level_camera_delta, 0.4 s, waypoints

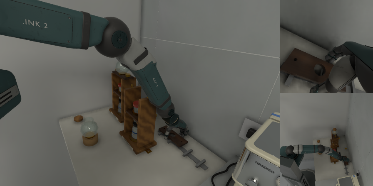R 198 516 626, -9 99 14, 93 4 36, 79, tips 16 -1 124, 21 94 125, 4 94 126. Base. Camera 540, 2 41 91, 100 -4 0

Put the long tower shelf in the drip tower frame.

R500500500500500500487t500507500i500494500m500495499 B500500500
